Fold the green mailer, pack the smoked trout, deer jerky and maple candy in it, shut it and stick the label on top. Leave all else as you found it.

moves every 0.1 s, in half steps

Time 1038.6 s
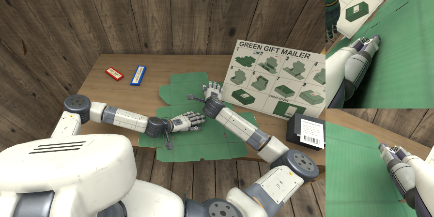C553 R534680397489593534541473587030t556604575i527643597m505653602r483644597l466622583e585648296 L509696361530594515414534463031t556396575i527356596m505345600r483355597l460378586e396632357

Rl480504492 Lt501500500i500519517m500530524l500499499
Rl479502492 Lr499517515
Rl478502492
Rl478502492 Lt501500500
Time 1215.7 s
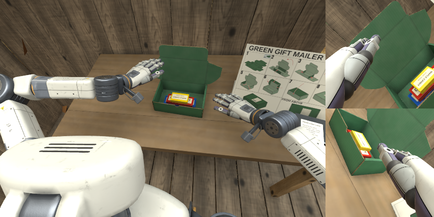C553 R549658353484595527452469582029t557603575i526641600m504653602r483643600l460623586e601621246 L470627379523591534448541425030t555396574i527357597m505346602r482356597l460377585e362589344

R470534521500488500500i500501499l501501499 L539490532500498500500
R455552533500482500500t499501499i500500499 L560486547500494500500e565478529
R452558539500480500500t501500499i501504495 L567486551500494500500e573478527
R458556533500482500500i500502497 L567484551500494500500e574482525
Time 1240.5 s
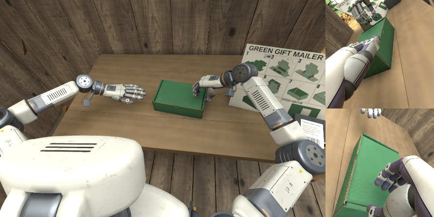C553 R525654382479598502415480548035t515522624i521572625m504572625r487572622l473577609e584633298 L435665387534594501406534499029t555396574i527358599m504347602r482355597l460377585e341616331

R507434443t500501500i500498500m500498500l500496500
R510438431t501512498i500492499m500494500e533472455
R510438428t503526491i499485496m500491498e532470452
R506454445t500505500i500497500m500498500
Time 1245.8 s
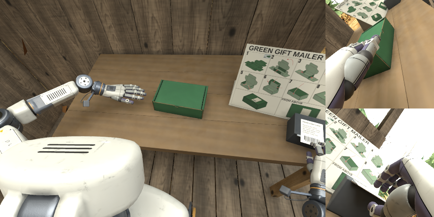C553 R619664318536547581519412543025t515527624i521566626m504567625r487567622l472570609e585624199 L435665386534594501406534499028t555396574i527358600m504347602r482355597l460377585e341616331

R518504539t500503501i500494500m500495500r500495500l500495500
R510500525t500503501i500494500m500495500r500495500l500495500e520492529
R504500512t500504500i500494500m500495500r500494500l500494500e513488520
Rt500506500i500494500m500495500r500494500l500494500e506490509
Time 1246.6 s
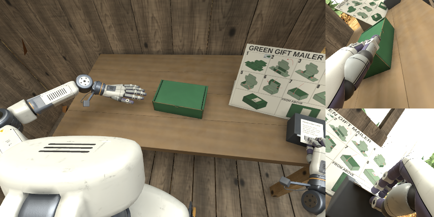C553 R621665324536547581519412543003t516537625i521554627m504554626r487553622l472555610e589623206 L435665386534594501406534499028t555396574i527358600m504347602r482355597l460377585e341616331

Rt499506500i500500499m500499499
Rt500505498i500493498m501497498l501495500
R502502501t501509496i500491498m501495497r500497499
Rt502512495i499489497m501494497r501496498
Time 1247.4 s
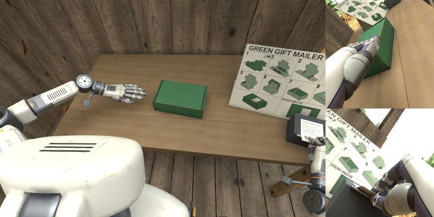C553 R622662324536547580519412543000t516540624i521551626m504552625r488550621l473549610e588622204 L435665387534594501406534499029t555396574i527358599m504347602r482355597l460377585e341616331

R496446491
R494442487
R492440486
R492436486e473500464
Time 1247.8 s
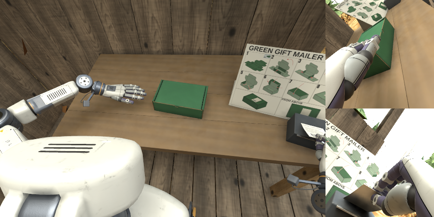C553 R621650322536548580519412543000t515541624i521551626m504552625r488549621l473549610e584621197 L435665386534594501406534499029t555396574i527358599m504347602r482355597l460377585e341616331

R492432483e472502466
R492428483
R492430483
R495454490
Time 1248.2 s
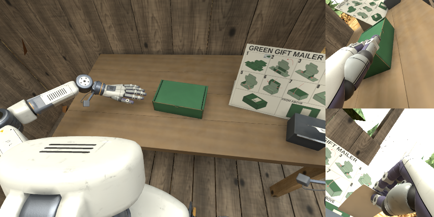C553 R619637319536547580519412543000t515541624i521551626m504552625r488549621l473549610e578620191 L435665386534594501406534499029t555396574i527358599m504347602r482355597l460377585e341616331

hold
hold
hold
hold
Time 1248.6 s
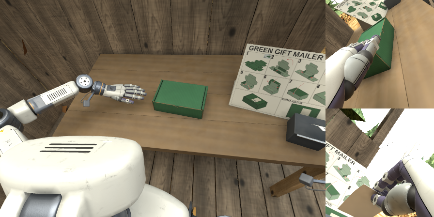C553 R619634318536547580519412543000t515541624i521551626m504552625r488549621l473549610e578619190 L435665386534594501406534499029t555396574i527358599m504347602r482355597l460377585e341616331

hold
R501500498
hold
hold
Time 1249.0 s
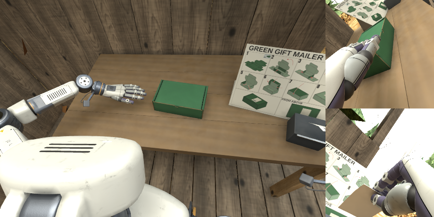C553 R619634318536547580519412543000t515541624i521551626m504552625r488549621l473549610e578619190 L435665386534594501406534499029t555396574i527358599m504347602r482355597l460377585e341616331

hold
R464500524
R427502549500498500500e529470532
R407506562500496500500e539478548
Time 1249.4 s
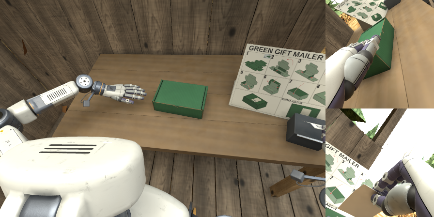C553 R612634322535547581519412543000t515541624i521551626m504552625r488549621l473549610e580616193 L435665386534594501406534499029t555396574i527358599m504347602r482355597l460377585e341616331

R407504562e543488553
R409504559500498500500e544496561
R409504559500496500500
R408504560500496500500
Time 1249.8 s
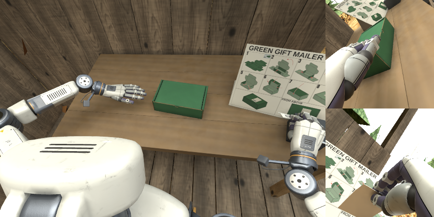C553 R593635335534547582518412543000t515541624i521551626m504552625r488549621l473549610e590615206 L435665386534594501406534499029t555396574i527358599m504347602r482355597l460377585e341616331

R408504560500496500500
R408504560
R411504560500496500500
R409504559
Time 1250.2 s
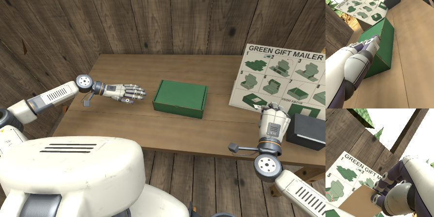C553 R573635347532547582517412544000t515541624i521551626m504552625r488549621l473549610e599619228 L435665386534594501406534499029t555396574i527358599m504347602r482355597l460377585e341616331

R408504560500496500500
R408504560e509526640
R408504560500496500500e495520643
R409504559t502509497i499492497e486516640
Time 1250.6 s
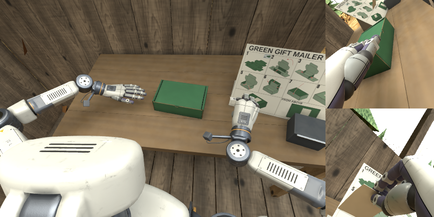C553 R554636360530547583516412544000t515541624i521551626m504552625r488549621l473549610e601624257 L435665386534594501406534499029t555396574i527358599m504347602r482355597l460377585e341616331

R409504559500498500500
R409504559500498500500
R409504559500496500500
R408504560
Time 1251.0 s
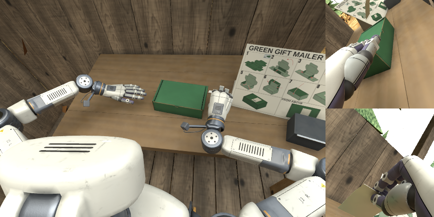C553 R535637372528547583515412545000t516540624i521551626m504552625r488549621l473549610e593629284 L435665386534594501406534499029t555396574i527358599m504347602r482355597l460377585e341616331

R409502559500496500500e439512606
R408504560500496500500e431512599
R409504559501496498500e428526585
R411508555e424556568 Li500498498
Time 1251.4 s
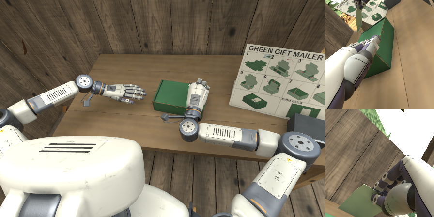C553 R516638385527547584514412545000t516540624i521551626m504552625r488549621l473549610e579633305 L435665386534594501406534499029t555396574i527358599m504347602r482355597l460377585e341616331

R420512552500496500500e428562551 L505500503500502500500i500498497
R448530534 L528502527500506500500
R477546514 L551502553500512500500
R495554497 L567504566499516502500i500501500
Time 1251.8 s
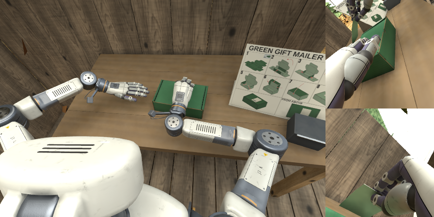C553 R504644392525547584513412545000t516540624i521551626m504552625r488549621l473549610e568643312 L440665392534594499406534503030t555396574i527356596m504347602r482355597l460377585e347617338

R499550487 L568502569501516503500i500501501
R495546482e500518493 L566502567502516501500e592528567
R493544481e497520493 L565502566502516501500e601534561
R496544483e495524492 L565504566501516503500e613534554
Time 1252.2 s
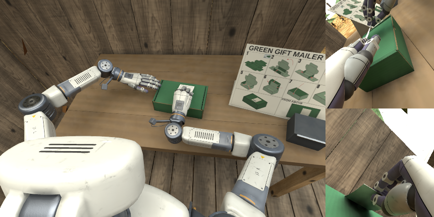C553 R503654389525547585513412545000t516540624i521551626m504552625r488549621l473549610e567648310 L454666406533594495407533514029t555396574i527357597m504347602r482355597l460377585e366621352

R497542486e496522491 L561502564502514501500e613526549
R498524492 L541502540500508500500
R498508496
L497498501502500501500
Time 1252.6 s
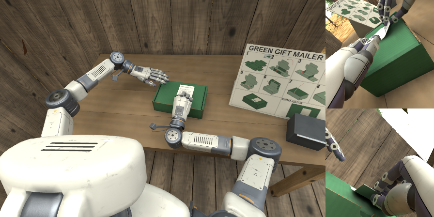C553 R503659387525547585513412545000t516540624i521551626m504552625r488549621l473549610e567651309 L463666414532594492408533521029t555396574i527357597m504347602r482355597l460377585e382625359

hold
L499500502
hold
hold
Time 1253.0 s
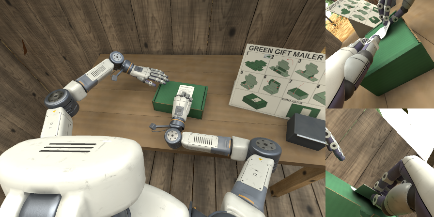C553 R503659387525547585513412545000t516540624i521551626m504552625r488549621l473549610e567651309 L463666414531595493408532521029t555396574i527357597m504347602r482355597l460377585e382625359

R501496503t501504498i500496498m500499499 L531502491
R502492504t501500500i500499500m500499500 L563504483501502503500
R502490504t500498500i500502500m500502500r500502500l500502500 L580506477
R502492504t500496500i500504500m500505500r500505500l500504500 L578508481502502504500
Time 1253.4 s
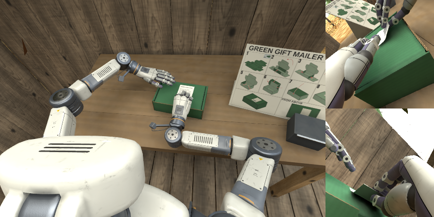C553 R503658387525547584513412545000t516539624i521552626m504552625r488549621l473549610e567651309 L471667412530595493407531522029t555396574i527357597m504347602r482355597l460377585e387625360

R500492504t499489500i500513500m500512500r500512500l500513500 L570514482501502503500e542498508
R501494506t499487500i500517499m500511500r500509500l499513500 L559522485501502503500
R501496503t499488500i500514500r500510501l500509500 L539532491502502504500
Rt499492500i500504499l500507500 L519542496501502506500
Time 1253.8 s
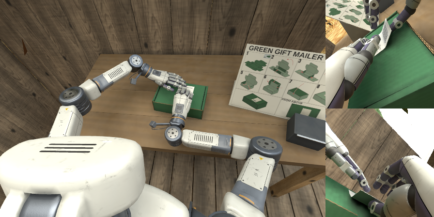C553 R503657388525547585513412545024t515526624i521566626m504564625r488561621l472563610e567650309 L485672409527596493407528524029t555396574i527357597m504347602r482355597l460377585e396626361

Rt499495500 L506542501
Rt499498500 L504540500501502503500
Ri500499500r500501500 L503532499m500501502
Rt500502500 Lm500502503
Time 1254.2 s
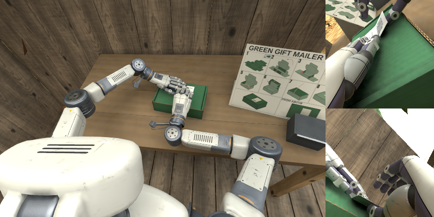C553 R503657388525547585513412545029t514521624i521565625m504565625r487565622l473567610e567650309 L486677409528596493407529524033t555396574i527354593m505343597r482353594l460377585e398630361

Rt500504500 Li500502503m500504505r500501502
R501500498t501504500 Li499503504m499506507
R499500487t501504500 Li499504505r500503504
R493498474t501504500 Li499505506r500505506
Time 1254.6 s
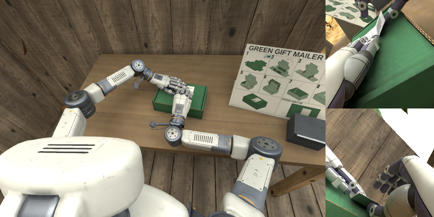C553 R503657387525547585513412545026t515523625i521565625m504565625r487565622l473567610e567650309 L486677409529595493408530525033t555396574i527353593m505342597r483352593l460377585e398630361

R488494459t500505499e498518492 Li499505507m499506508r500505507
R483486452e495532485 Li498506507m498507508r499506507
R484464457t500506499e493536484 Li497507508m496508509r498507508
R490442470e493520493 Li497507508m496509510r496507508
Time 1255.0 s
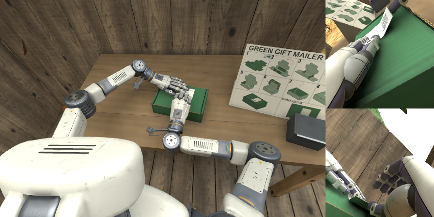C553 R500653379525547585513412545022t515528624i521565625m504565625r487565622l473567610e566655307 L487677408529595493408530526032t555396574i528355595m506344598r484353595l460377585e398630361

R499434497e493510500 Lm496508509
R504434517e493498507 Li498506507m496508509
R505456518t500499500 Li498507507m496509510r497505506
hold
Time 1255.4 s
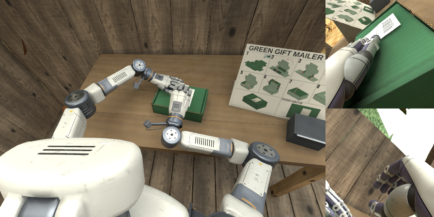C553 R500640379525547584513412545020t515529624i521565625m504565625r487565622l473567610e565656307 L487677408529595493408530526031t555396574i527355595m505344599r483354596l460377585e398630361

Li498507507m496510511r497505505
Li498507507m496510511r497506506
L493522507i498507508m496511512
Lr497506506
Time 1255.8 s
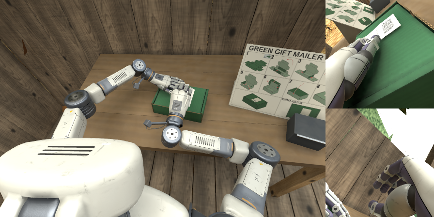C553 R501640379525547585513412545021t515529624i521565625m504565625r487565622l473567610e565656308 L487676408530595493408530527031t555396574i526356596m504345600r482355597l460377585e398630361

Lm497511512r497506506
R499506509 Li499507507m497511511
R501506510 Lm497512512
Lr498506505
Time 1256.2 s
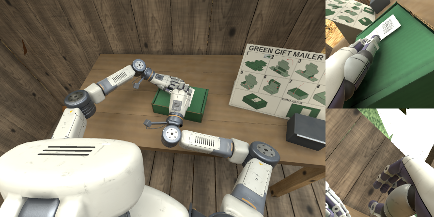C553 R501641380525547585513412545021t515529624i521565625m504565625r487565622l473567610e565656308 L487676408530595493409530527030t555396574i526357597m504346601r482355598l460377585e398630361

Lm497511511
hold
Lr499507506
R501502506t500495500i500505500m500505500r500505500l500506500 L492522509r499506506
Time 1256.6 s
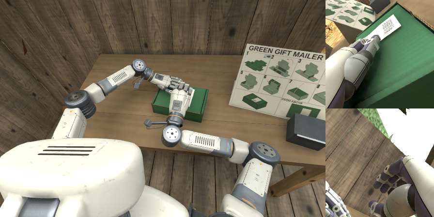C553 R501641380525547585513412545021t515529624i521565625m504565625r487565622l473567610e565656307 L487676408530595493409531527030t555396574i526357597m504346601r482356598l460377585e398630361

R511486505497500501500t500483500i500517500m500517500r500515500l500516500 L491500506m497512511
R524468503496500502500t500472500i500528500m500525500r500523501l498526498 L491476504i500505506m497512511r499505506e490464501
R532458499493500503500t501469500i500531500m500532501r500534500l498528493 L487470487i500504504r500505505
R532456494493500503500t500476499i500521499m500525500l501518494 L486472463i501499499m499506506r501499500
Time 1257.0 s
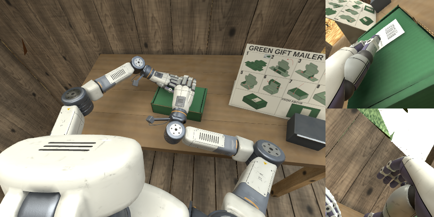C553 R505635380524550583514413548077t515501625i521594626m504592626r487592623l471595607e568652307 L486672407527596493407527525023t555396574i526362603m502355610r481362604l460377585e395626361

R532454494494500501500t500487498i500511498r500515498l502508496e519486493 L481484441i501495495m501503503r501495495
R528456496494500501500i500504499l501505497e510500492 L479492435i501495495m502495495r501494494
R520472498e503506495 L483514452i500497496m502491492
L491532473m502491492
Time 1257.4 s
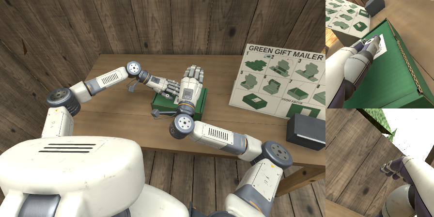C553 R510627379524553581515415551096t515488623i521605624m504606626r487607621l473602603e571651305 L482671395525597494407526525027t555396574i527357598m503352607r482356598l460377585e384624359

L497544489m501495495e493518496
L500544496e501514498
L499532497
Li500501502m500502503
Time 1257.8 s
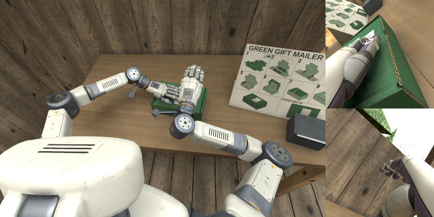C553 R510627379524553582515415551096t515488623i521606624m504606626r487607621l473602604e571651305 L481677394528596494407528524032t555396574i526355594m504343597r482353594l460377585e382627358

Li501501502m501504505r501502503
L501512498i501503503m501504505
L502488497500500507500i501503503r501504505l501500501
L500458496500498507500i501504505m501505506r501504505
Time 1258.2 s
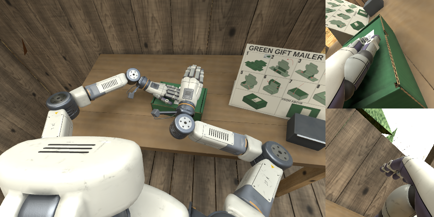C553 R510627379524553581515415551096t515488623i521606624m504606626r487607621l473602604e571651305 L481677394528596493407529524032t555396574i526356595m504344599r482353595l460377585e382627358

L488436497500496504500m501506506r501504505
L468430499500492500500i500500501m500502502r500501501l499500500e463456491
L435452502500492500500i500499499m500499499r500499499l499499499
L407476505500492500500l499499498
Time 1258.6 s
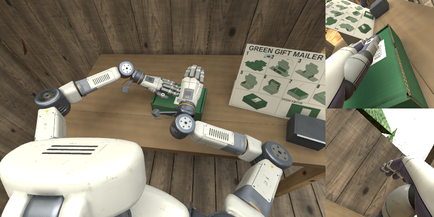C553 R511627379524553581515415551096t515488623i521606624m504606626r487607621l473602604e571652305 L477665393527596495406528520029t555396574i527357598m505348604r483357599l460377585e374620356

L393488509499492497500
L388490510499492497500i499500500e422498456
L386490509498492499500i499500500l500499499e425494451
L389490508498490499500e430494449
